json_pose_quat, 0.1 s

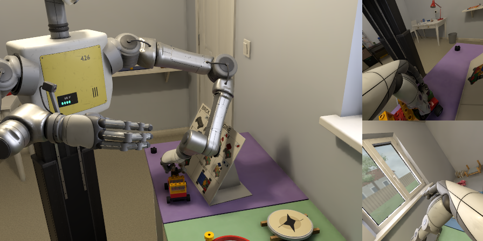R 636 -120 555, 22 94 -25, 97 -18 17, 104, tips 9 -10 133, 25 112 135, 7 113 135, -11 113 131. L 249 311 84, -15 27 -95, 85 52 1, 14, tips 16 -30 121, 21 -71 123, 7 -49 67, -11 -46 60. Base. Camera 1247 -519 879, -69 60 -40, 67 74 -4
{"right": {"position": [0.636, -0.120, 0.555], "rotation": [0.337, -0.574, -0.544, -0.511], "gripper": 0.104, "thumb": [0.009, -0.010, 0.133], "index": [0.025, 0.112, 0.135], "middle": [0.007, 0.113, 0.135], "ring": [-0.011, 0.113, 0.131]}, "left": {"position": [0.249, 0.311, 0.084], "rotation": [0.134, -0.484, -0.861, -0.081], "gripper": 0.014, "thumb": [0.016, -0.030, 0.121], "index": [0.021, -0.071, 0.123], "middle": [0.007, -0.049, 0.067], "ring": [-0.011, -0.046, 0.060]}, "base": [0.000, 0.000, 0.000]}

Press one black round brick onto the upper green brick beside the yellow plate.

{"left": {"position": [0.249, 0.311, 0.082], "gripper": 0.001, "thumb": [0.026, -0.054, 0.113], "index": [0.022, -0.047, 0.111], "middle": [0.007, -0.049, 0.068]}}
